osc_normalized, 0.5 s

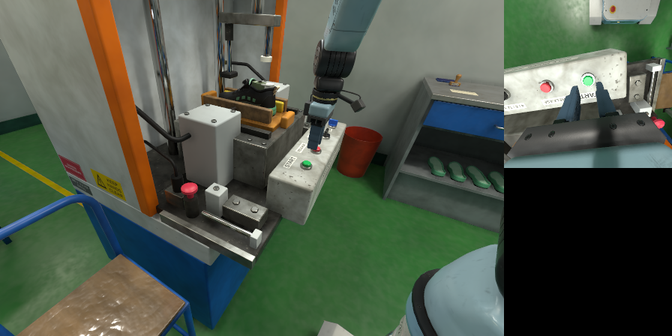R 560 -282 875, 0 0 -100, -17 99 0, 31. Camera 346 310 1173, 50 -67 -55, -78 -62 5

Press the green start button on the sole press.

[-0.055, -0.008, 0.142, 0.000, -0.003, 0.000, -0.50]
